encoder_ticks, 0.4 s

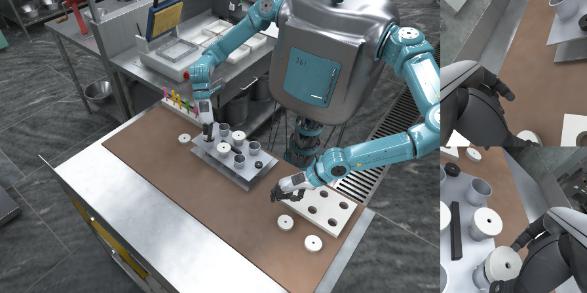R joints 30 40 -28 108 56 -73 -10, 469 -204 989, 0 0 -100, 71 71 0, 30, tips 15 15 124, 15 75 125, 7 45 63. L joints 83 47 -109 95 69 -25 15, 507 169 947, 4 -4 -100, -70 71 -5, 46, tips 15 -5 125, 15 -89 125, 6 -44 74. Torso joints 412. Base. Camera 1057 378 1798, -51 -45 -73, -65 76 -2
2393,2502,1730,3272,2684,1216,1934,30,15,15,124,15,75,125,7,45,63,2987,2578,813,3130,2834,1763,2215,46,15,-5,125,15,-89,125,6,-44,74,412,0,0,2048

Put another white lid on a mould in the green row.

2393,2501,1730,3271,2684,1217,1933,15,17,35,120,17,55,121,7,45,63,2939,2621,856,2960,3208,1748,1751,46,15,-5,124,15,-88,125,6,-44,74,412,0,0,2048
